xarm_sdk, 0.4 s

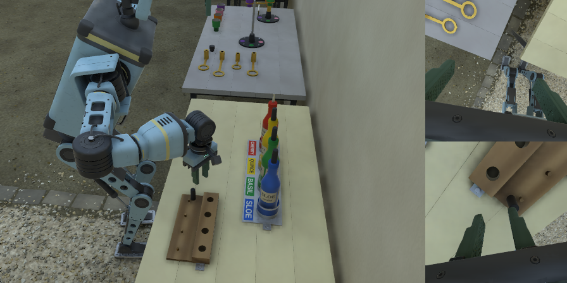R 362 -448 96, -1 0 -100, -70 -71 1, 34. L 422 327 379, 0 0 -100, 0 -100 0, 110. Base. Camera 347 -1322 945, 5 78 -63, 100 -6 1
right.set_servo_cartesian([361.7, -448.0, 95.5, 179.5, 0.1, -44.7])
right.set_gripper_position(261)
left.set_servo_cartesian([421.6, 326.7, 379.3, 179.9, -0.1, 0.0])
left.set_gripper_position(850)
base.move(0.0, 0.0, 0.0)

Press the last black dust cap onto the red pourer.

right.set_servo_cartesian([335.0, -461.9, 80.7, 179.4, 0.2, -44.7])
left.set_servo_cartesian([421.6, 326.8, 379.2, 179.9, -0.1, 0.0])
base.move(0.0, -0.2, 0.0)
